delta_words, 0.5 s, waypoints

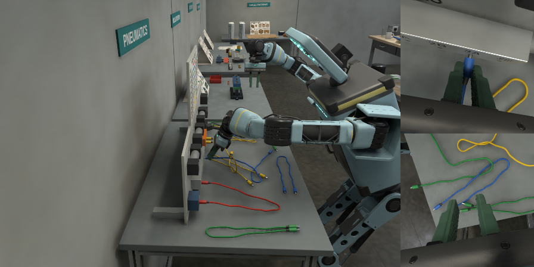R 288 479 1728, -4 97 -25, -100 -1 9, 26. L 31 693 1308, -51 86 4, 6 -1 100, 13. Base. Camera 761, -1 40 91, 100 2 0

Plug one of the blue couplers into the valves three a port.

R left 1 L left 16 tipleft 1 close 13 B500500500
